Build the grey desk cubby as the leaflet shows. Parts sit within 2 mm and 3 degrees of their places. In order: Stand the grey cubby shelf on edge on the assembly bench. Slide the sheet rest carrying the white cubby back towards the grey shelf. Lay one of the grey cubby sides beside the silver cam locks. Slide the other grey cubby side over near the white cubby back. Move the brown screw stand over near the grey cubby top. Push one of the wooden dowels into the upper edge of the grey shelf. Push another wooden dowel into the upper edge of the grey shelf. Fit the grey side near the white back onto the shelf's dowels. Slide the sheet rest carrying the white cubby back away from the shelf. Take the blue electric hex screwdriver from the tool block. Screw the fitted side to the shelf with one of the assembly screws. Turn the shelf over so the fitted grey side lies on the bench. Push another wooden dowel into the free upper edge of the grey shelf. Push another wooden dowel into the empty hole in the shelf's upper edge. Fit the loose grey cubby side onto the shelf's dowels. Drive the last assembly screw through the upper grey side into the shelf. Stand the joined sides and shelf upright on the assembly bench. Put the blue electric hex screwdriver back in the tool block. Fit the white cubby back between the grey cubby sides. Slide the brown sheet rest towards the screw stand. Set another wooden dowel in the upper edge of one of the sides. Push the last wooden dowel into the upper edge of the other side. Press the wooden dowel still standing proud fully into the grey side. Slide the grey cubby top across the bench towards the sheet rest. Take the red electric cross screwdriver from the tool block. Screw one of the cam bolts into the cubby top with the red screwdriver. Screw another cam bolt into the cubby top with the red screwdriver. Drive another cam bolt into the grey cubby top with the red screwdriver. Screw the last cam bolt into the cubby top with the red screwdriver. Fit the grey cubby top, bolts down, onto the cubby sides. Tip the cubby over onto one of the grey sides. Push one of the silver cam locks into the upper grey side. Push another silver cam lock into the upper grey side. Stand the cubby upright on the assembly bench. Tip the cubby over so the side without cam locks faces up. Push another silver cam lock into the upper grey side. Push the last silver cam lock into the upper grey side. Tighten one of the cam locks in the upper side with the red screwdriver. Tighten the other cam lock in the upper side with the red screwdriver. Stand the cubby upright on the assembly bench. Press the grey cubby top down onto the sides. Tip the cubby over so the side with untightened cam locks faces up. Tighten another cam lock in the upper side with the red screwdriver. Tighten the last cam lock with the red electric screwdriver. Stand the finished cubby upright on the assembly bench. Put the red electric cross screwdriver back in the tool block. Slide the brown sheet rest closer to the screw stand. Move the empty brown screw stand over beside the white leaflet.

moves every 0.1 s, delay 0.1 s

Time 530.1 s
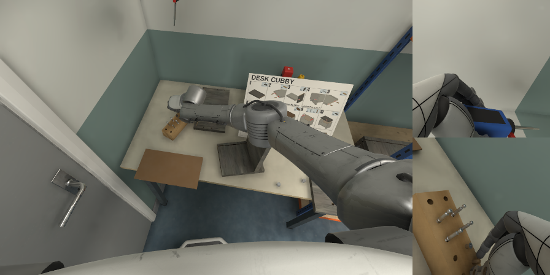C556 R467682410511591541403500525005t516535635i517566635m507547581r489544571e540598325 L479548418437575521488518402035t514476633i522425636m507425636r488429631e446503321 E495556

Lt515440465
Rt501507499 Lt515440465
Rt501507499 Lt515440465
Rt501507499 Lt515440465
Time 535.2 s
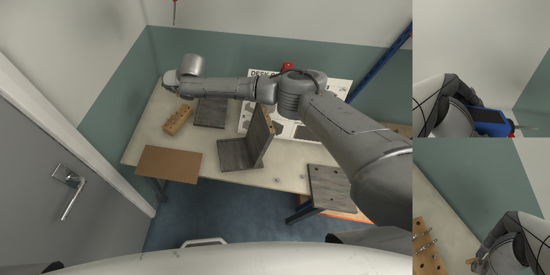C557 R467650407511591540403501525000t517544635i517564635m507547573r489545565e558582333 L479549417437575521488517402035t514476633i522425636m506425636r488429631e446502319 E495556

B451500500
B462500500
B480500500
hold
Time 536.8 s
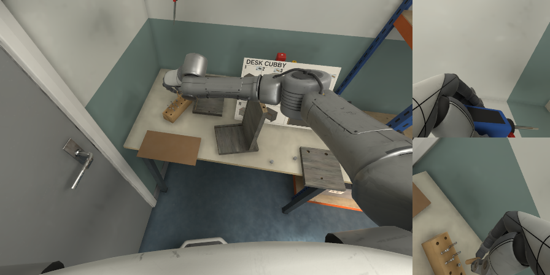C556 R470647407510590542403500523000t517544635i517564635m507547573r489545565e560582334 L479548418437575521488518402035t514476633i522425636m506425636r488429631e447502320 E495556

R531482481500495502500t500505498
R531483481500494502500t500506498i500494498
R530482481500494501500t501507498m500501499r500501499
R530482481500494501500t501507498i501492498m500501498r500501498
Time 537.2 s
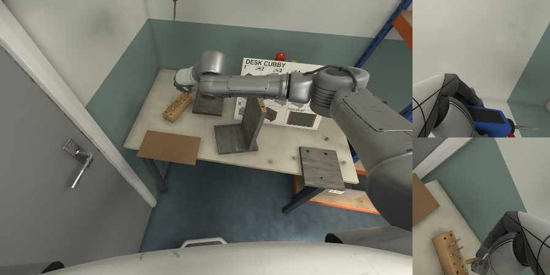C556 R482640401504590543401497515000t517544634i517564635m507547573r489545565e577580334 L479548418437575521488518402035t514476633i522425636m506425636r488429631e446502321 E495556

R530480481499494501500t500508497m500500497r500501497
R530480480499493502500t500508497m500500497
R529480480499493502500t500508497i501492497m500501497r500501498
R529481480499493501500t500508497
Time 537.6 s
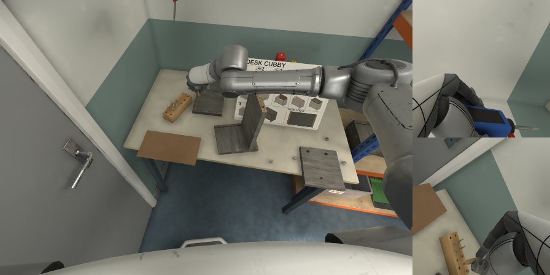C556 R494632394498590544400494506000t518544634i517564636m507548569r489546562e594573331 L479548418437575521488518402035t514476633i522425636m506425636r488429631e446502321 E495556

R529480481499492501500
R529480481499492501500e528465491
R529479481499492501500e526463490
R529480480499492502500e526464487
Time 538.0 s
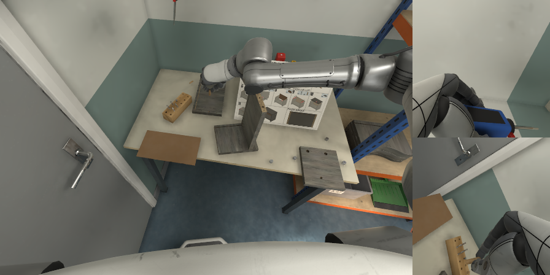C556 R506625386491590543400492496000t518544634i517564635m507549568r489547561e608562326 L479548418437575521488518402035t514476633i522425636m506425636r488429631e446502320 E495556

R529480480499493502500e522465487
R530482481499493501500
R531485481499493500500
R533489482499494500500t500508498r500500499
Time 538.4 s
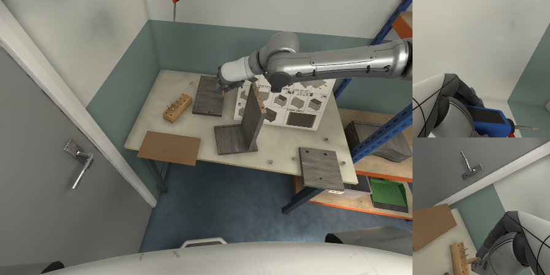C556 R518618380485590541402490485000t518544634i517564635m507549568r489547561e619549320 L479549418437575521488518402035t514476633i522425636m506425636r488429631e446503321 E495556

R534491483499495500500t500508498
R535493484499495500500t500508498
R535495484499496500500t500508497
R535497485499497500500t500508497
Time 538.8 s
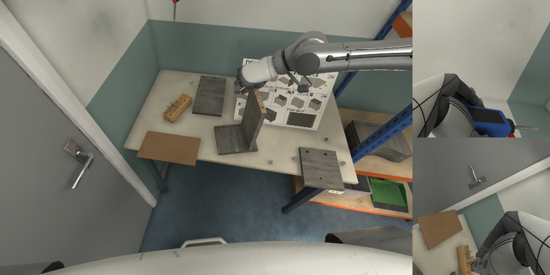C556 R532615373481590540403489478000t517544635i517564635m507549568r489547560e629542311 L479549418437575521488518402035t514476633i522425636m506425636r488429631e446503321 E495556

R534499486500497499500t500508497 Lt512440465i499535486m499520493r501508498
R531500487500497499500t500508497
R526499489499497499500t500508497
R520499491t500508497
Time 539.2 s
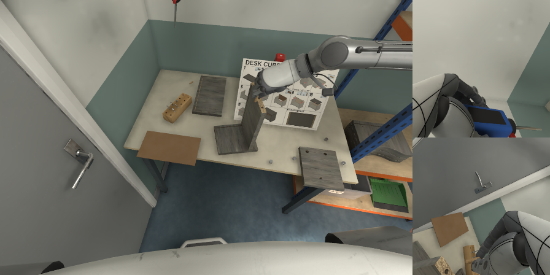C556 R546615369480590539404490474000t518544634i517564635m507549568r489547560e636541300 L479549418437575521488518402035t514476633i528426636m506425637r488428632e445503321 E495556

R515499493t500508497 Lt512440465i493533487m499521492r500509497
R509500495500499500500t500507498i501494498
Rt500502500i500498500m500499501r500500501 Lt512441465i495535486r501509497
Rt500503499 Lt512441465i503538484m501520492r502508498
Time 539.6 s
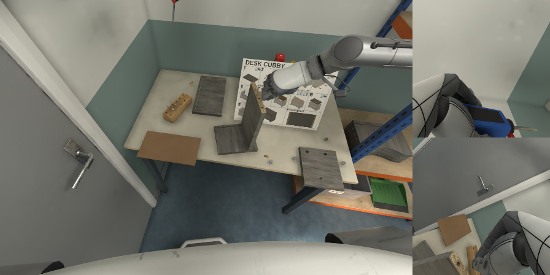C556 R551615367479590538404489473000t518548633i518560634m507549568r489547560e640541296 L479549419437575521488518402035t514475633i518424636m504425637r487430631e445503321 E495556

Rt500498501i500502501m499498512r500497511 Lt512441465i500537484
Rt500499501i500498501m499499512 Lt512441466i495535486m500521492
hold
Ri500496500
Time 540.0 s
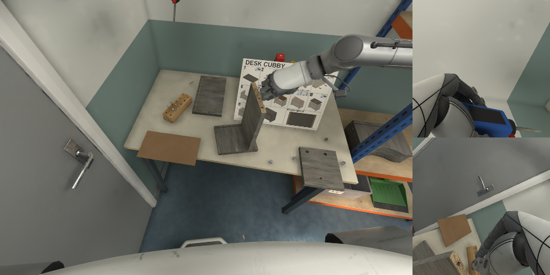C556 R551615367479590538404490472000t518546634i517561636m507546579r489543570e640541295 L479549419437575521488518402035t514476633i526425636m506424637r488429632e445503321 E495556

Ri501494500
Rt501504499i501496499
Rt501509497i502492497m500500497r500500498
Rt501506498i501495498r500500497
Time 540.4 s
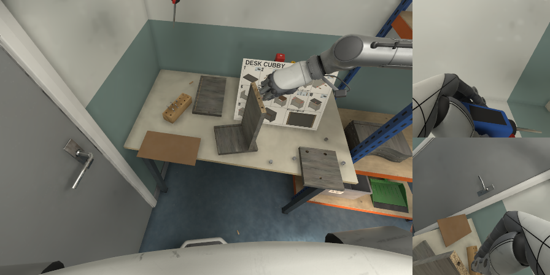C556 R551615367479590538404490472000t518545635i518558636m507547580r489544571e640541296 L479549418437575521488518402035t514476633i527425636m506424637r488430632e445503321 E495556

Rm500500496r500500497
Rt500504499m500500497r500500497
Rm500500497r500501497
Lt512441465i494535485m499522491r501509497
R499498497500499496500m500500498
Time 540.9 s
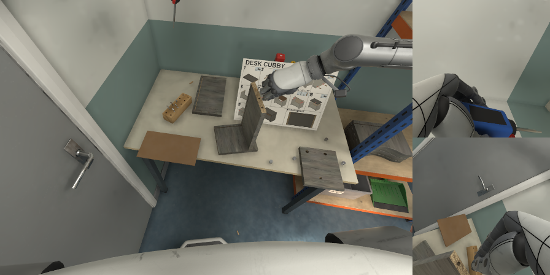C556 R551615367479590538404490472000t518546635i518558636m507547575r489544566e640541296 L479549418437575521488518402035t514476633i527425636m506424637r488430632e445503321 E495556

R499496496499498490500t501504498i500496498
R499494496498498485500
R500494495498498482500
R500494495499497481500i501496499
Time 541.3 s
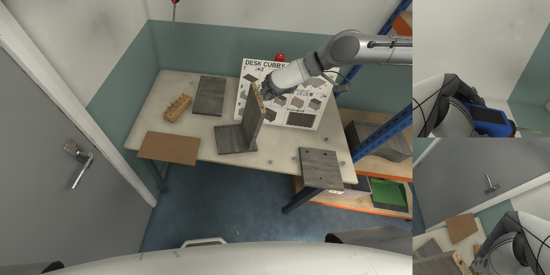C556 R552614366489592537404500470000t518546634i518558635m507547574r489545565e638538298 L479549418437575521488518402035t514476633i526425636m506424637r488430632e445503321 E495556

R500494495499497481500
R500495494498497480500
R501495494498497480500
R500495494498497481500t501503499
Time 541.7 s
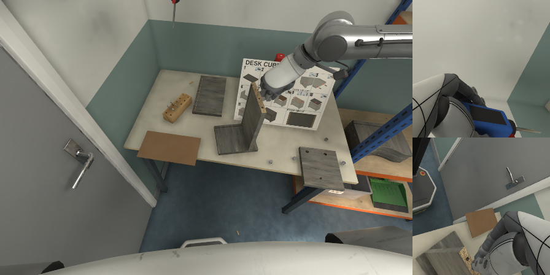C556 R554613364513593535409525466000t518546634i518559636m507547573r489545565e633534304 L479549418437575521488518402035t514476633i526425636m506424637r488430632e445503321 E495556

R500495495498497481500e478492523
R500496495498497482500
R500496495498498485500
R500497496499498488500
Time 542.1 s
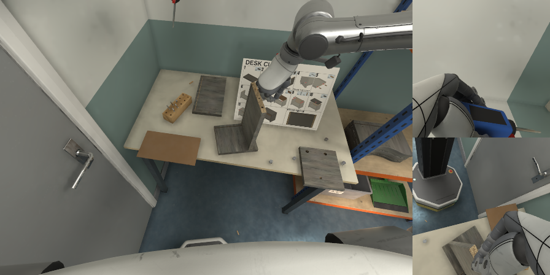C556 R556611363536587534421547461000t518545634i518558636m507547573r489545565e626531312 L479549418437575521488518402035t514476633i526425636m506424637r488430632e446503321 E495556

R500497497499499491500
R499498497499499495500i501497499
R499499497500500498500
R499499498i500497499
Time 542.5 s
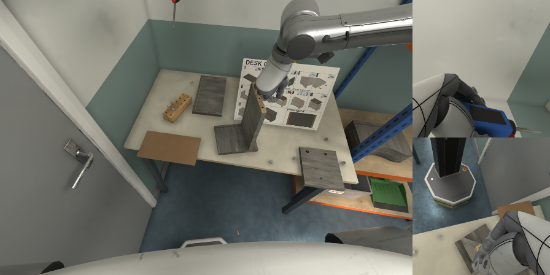C556 R556610362546582533428556459000t518545634i518558636m507547573r489545565e622530316 L479549418437575521488518402035t514476633i526425636m506424637r488430632e446503321 E495556

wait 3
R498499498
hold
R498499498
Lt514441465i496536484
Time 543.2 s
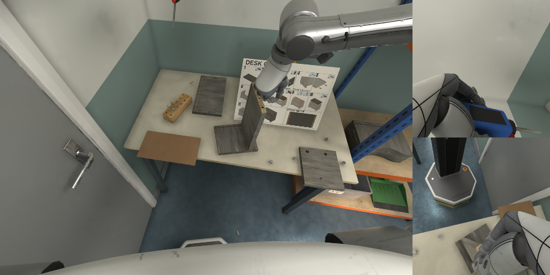C556 R556610362546582533428557459000t518546634i518559636m507547573r489545565e622530316 L479549418437575521488518402035t514476633i526425636m506424637r488430632e446503321 E495556

hold
hold
Rt500502499i500499500
Rt499492501i499511502m500500501
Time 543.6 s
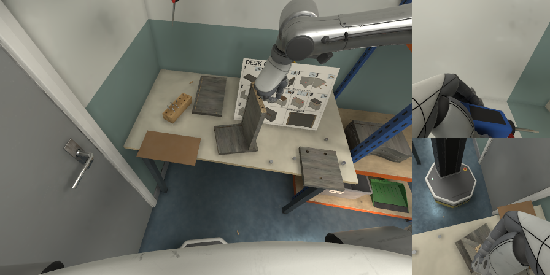C556 R556610362546582533428557459000t518546634i518559636m507547573r489545565e621530316 L479549418437575521488518402035t514476633i522425636m506425636r488431632e446503321 E495556

Rt495472503i498527503m500500502r500500501
Rt493459502i497543500m500500505r500499504
Rt493455498i499537498m500500506r500499505
Ri501524497m500499504r500499505
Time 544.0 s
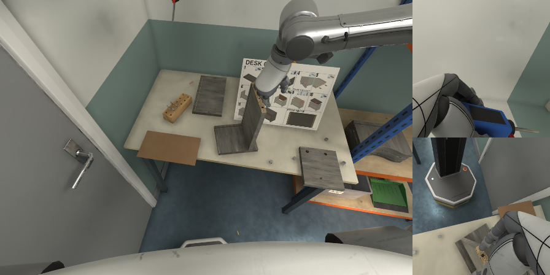C556 R556610362546582533428557459039t512514637i515593638m507547577r489544568e621530316 L479549418437575521488518402035t514476633i522425636m506425636r488431632e446503321 E495556

Rt497483497i501515497m500500502
Rt499492498r500500501
Ri500504499
R500502494499500501500t501504500i500497501 L499493497501500500500
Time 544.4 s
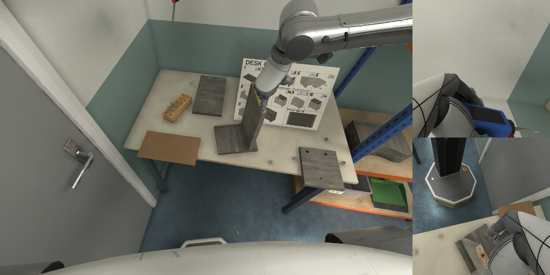C556 R556610362546582533428557459073t509490633i516612634m507547580r489543571e621530316 L479549418437575521488518402035t514476633i522425636m506425636r488431632e446503321 E495556

R501510482496502505500t501509501i500493501 L501480497503500500500
R504518469492504508500t502512501i500489501 L504466496505500499500
R507524459490505511500t502511500i500489500 L506459495506500499500
R507530455490505512500t502511498i500490499 L505457494507499499500
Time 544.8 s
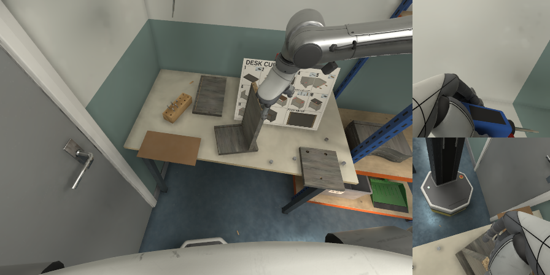C556 R557616353541588525423548458058t510500634i516602636m507547580r489543571e625532312 L480540418438574525488523403035t514476633i522425636m506425636r488431632e447500319 E495556

R506535456490505512500t502511495i500490496e519515481 L504457495507499499500
R505539461490504510500t503510492i500490493e514517486 L504457495507500499500
R504544466491502509500t503510490i500490490e508521492 L503459495507500499500
R503548470493500508500t502510493i500491492 L503459494507500499500
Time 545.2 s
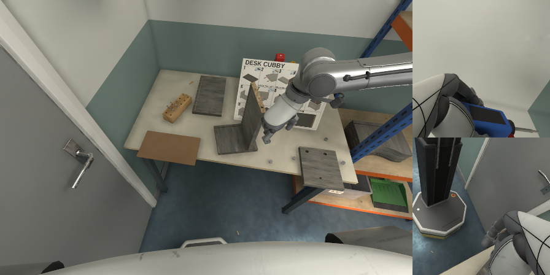C556 R559631336527596510414529458037t513514628i516588630m507547580r489543571e633538305 L483523417439572532489532406035t514476633i522425636m506425636r488431632e448493316 E495556

R503549473495499507500t502510496i501491495 L505458493507500499500
R503550475495499506500i501490499 L506458491507500499500
R503551476496499505500i501489500 L506458489507500499500
R502551477497500505500t500502500i500495500 L504458488507500499500
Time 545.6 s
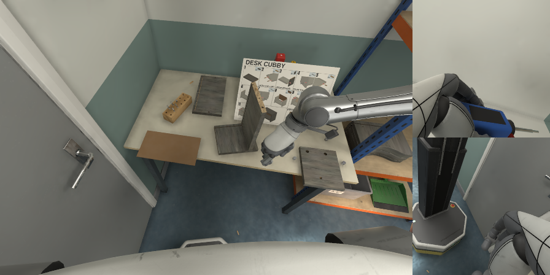C556 R561652326518598502412517455020t515525622i517576624m507547580r489543571e635549303 L485506415440570538490541409035t514476633i522425636m506425636r488431632e450486311 E495556

R500552478498501505500t501503501i501495500 L503459488507500499500
R499552479499502504500t501505501i501496500e495535499 L504459487507500499500
R499553480500502504500t501504500e495533498 L504460486506500499500
R498553481501503504500t501505500i500498500e494535496 L504460485506500499500
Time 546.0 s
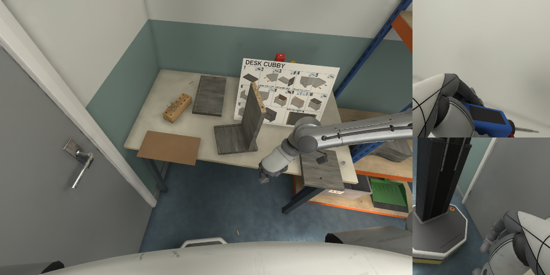C556 R561675317512599498411510456013t516529623i518569624m507547580r489543571e635563302 L488490412441567545491550414035t514476633i522425636m506425636r488431632e452480306 E495556

R498553481501503504500t500503499i500497499r500500499e493538494 L504460484507500499500
R498553481502504504500t500501500i499500500r499500500e492538493 L505460483507500499500
R499553481502504504500t500501500r500500501e491538491 L504460482507500499500
R499551482501504504500t500501500i500501500r500500501 L504462482506500499500
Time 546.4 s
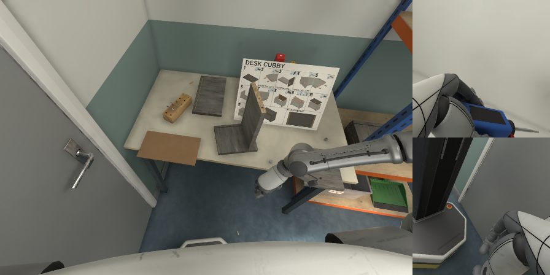C556 R560698310506600499408505460009t517532622i518568624m507547580r489543571e632579300 L490474406442563551492558419035t514476633i522425636m506425636r488431632e454475301 E495556

R499547484501503503500 L503463482506500499500
R498540486501503503500 L503467484506500499500
R498531488501502502500 L502473487505500499500
R499522491501502501500 L501482490503500499500
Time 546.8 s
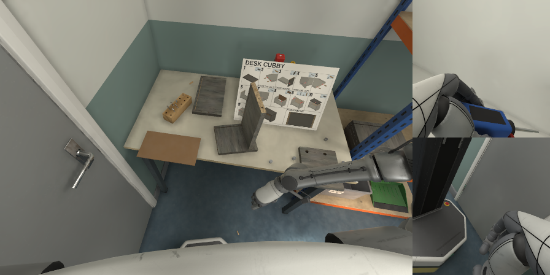C556 R560717304501600499406500465009t517533622i518568624m507547580r489543572e627594295 L492460401442560556492564424035t514476633i522425636m506425636r488431632e457470296 E495556

R499511495 L500490494
R500502499501500500500 L498496497
hold
R499498499
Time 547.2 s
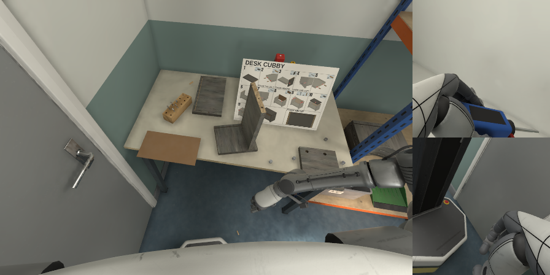C556 R560722303500600500406500465009t517533622i518568624m507547580r489543572e626598293 L493457399443559557493565425035t514476633i522425636m506425636r488431632e458469294 E495556

Lt512441466i499536485
hold
L498498496
R499498499 L497498496
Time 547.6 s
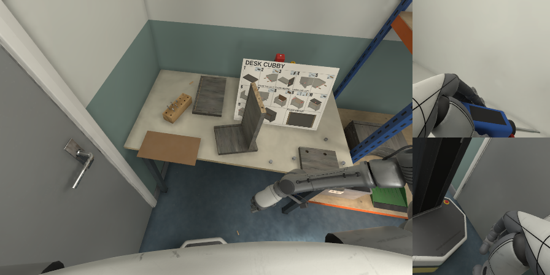C556 R560721303500600500406500465009t517533622i518568624m507547580r489543572e626598293 L493457399443559557493565425035t514476633i525425636m506425636r488431632e458469294 E495556

hold
hold
hold
hold
Re502505493
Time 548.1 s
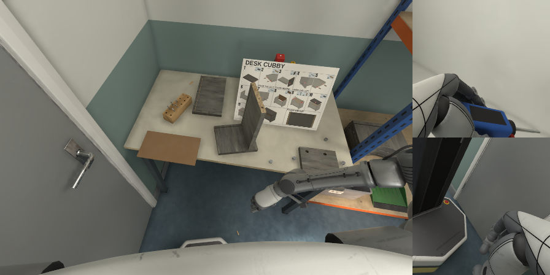C556 R560721303500600500406500465009t517533622i518568624m507547580r489543572e626598293 L492456399443559557493565425035t514476633i526425636m506425636r488431632e457469294 E495556

Re505511481
R499499498e506516473
Re505518470
Re503519469
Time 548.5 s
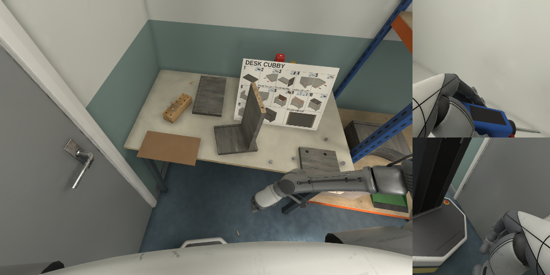C556 R560721303500600500406500465009t517533622i518568624m507547580r489543572e628602287 L492456399443559557493565425035t514476633i526425636m506425636r488431632e457469294 E495556

Re501519470
Re498519472 L498499498
hold
hold
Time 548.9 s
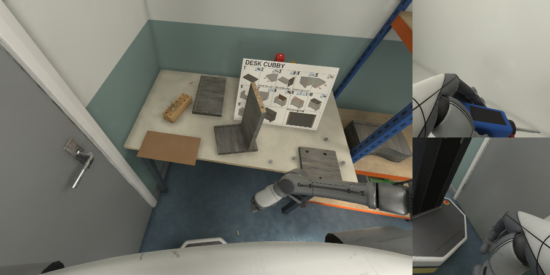C556 R560721303500600499406500465009t517533622i518568624m507547580r489543572e629609274 L492456399443559557493565425035t514476633i526425636m506425636r488431632e457469294 E495556

hold
hold
R499500499e499503498 L499500497
R500503499e499506498 L499502497e503507503
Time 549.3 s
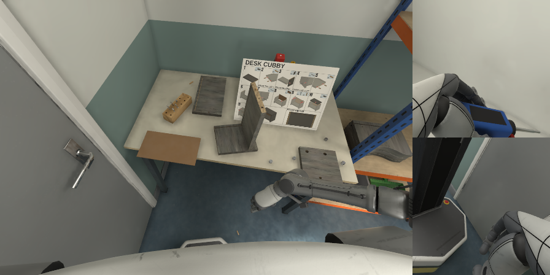C556 R560721303500600500406500465009t517533622i518568624m507547580r489543572e629610273 L492456399443559557493565425035t514476633i526425636m506425636r488431632e457469294 E495556

R500507498e499510499 L498506497e503512503
R499512499e500513501 L498511497e504516502
R499516499e500518502 L498516498e504520502
R499519500e499521502 L499519498e504523502
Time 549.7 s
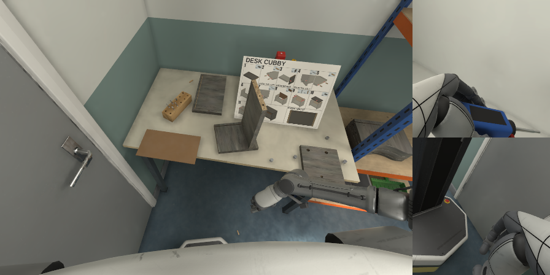C556 R560721303500600500406500465009t517533622i518568624m507547580r489543572e629609272 L492457399443559557493565425035t514476633i526425636m506425636r488431632e457468294 E495556

R500523499e498524501 L499523498e502524502
R499527499e496526501 L499526497e500524502
R499524499e497524501 L498523497e501524502
R499521499e499522501 L498521497e503524502
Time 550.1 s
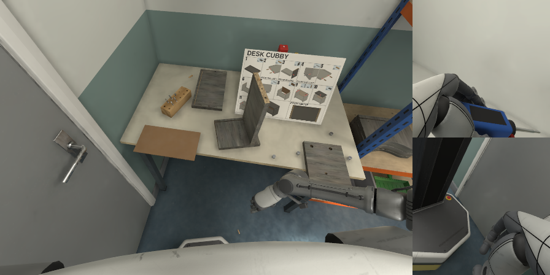C556 R560723303500600500406500465009t517533622i518568624m507547580r489543572e628610272 L492458399443559557493566425035t514476633i526425636m506425636r488431632e457468294 E495556

R500519499e500521501 L498519497e504524502
R500520499e500522501 L499520497e504524502
R500521499e499522501 L499520497e504525502
R499522499e499523502 L499521498e503525502
